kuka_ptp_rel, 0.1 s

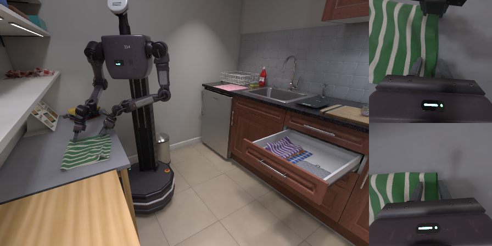R joints -35 16 -6 110 28 -61 50, 307 -354 797, 25 -34 -91, -87 -50 -5, 40. L joints -4 5 -77 84 19 -37 -2, 223 -215 797, 36 -55 -75, -86 -50 -4, 42. Torso joints 849. Base. Camera 1310 482 1356, -92 -8 -39, -8 100 -2

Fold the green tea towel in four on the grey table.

R: PTP_REL {A1 0.00, A2 -0.16, A3 0.12, A4 -0.07, A5 -0.19, A6 0.31, A7 0.13}
R: GRIP(34.4)
L: PTP_REL {A1 0.10, A2 -0.05, A3 -0.07, A4 -0.11, A5 0.18, A6 0.06, A7 -0.14}
L: GRIP(36.3)
